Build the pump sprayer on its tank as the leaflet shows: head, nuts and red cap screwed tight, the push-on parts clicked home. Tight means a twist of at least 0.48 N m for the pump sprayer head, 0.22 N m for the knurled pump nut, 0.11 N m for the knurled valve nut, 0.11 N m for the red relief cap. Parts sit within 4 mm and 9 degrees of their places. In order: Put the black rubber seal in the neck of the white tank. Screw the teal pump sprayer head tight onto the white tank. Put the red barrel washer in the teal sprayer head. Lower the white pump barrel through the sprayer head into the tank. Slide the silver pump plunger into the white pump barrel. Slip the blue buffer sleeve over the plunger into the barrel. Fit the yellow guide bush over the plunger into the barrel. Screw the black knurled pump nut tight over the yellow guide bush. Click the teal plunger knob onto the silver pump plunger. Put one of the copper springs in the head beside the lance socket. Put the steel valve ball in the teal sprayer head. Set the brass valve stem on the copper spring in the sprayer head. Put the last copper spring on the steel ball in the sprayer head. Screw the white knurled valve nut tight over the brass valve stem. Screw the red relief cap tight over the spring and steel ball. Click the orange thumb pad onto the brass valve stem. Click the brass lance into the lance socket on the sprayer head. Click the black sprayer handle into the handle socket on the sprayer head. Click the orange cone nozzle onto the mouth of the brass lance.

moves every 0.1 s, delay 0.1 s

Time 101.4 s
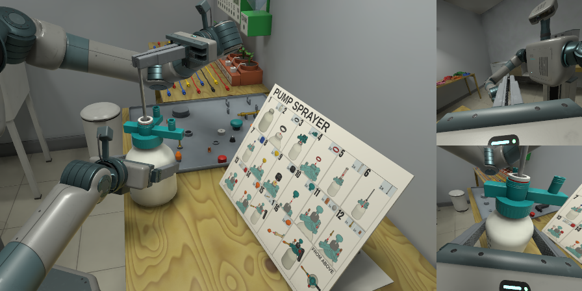C531 R458627442528542587595500470117e405613308 L456563437429500430430500571007e449601536

L498534499501500500500
L498535499
L498536499501500499500e490513502
L498536499e491512502
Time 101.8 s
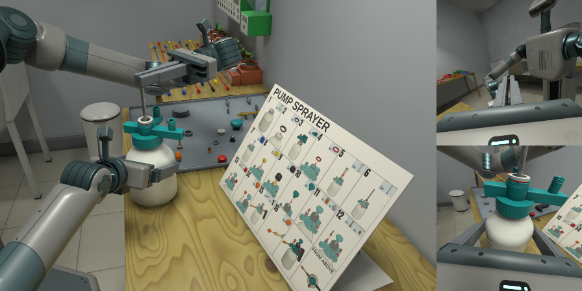C531 R458627442528542587595500470117e405613308 L455573437429500430430499571007e446606537

L498535500
L499533500
L499526500
L499518499
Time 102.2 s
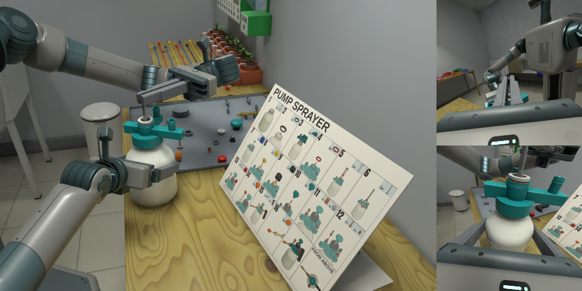C531 R458627442528542587595500470117e405613308 L455584437429501430430500571007e443610537

L498510499
hold
hold
hold
